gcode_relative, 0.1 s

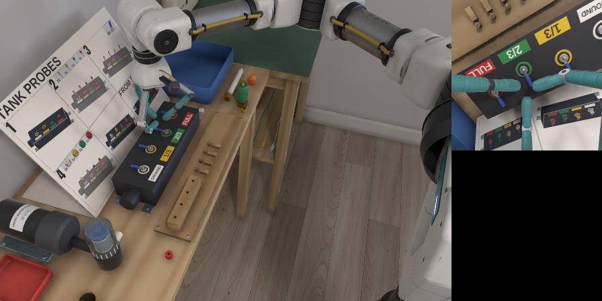R 652 -159 69, 0 0 -100, 77 64 0, 19, tips 0 -16 168, 14 8 167, -14 8 168. Base. Camera 204 397 741, 29 -61 -73, -90 -44 1

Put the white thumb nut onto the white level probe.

G91 G1 X0.0 Y0.0 Z0.0 A0.0 B0.0 C0.0 S18.9
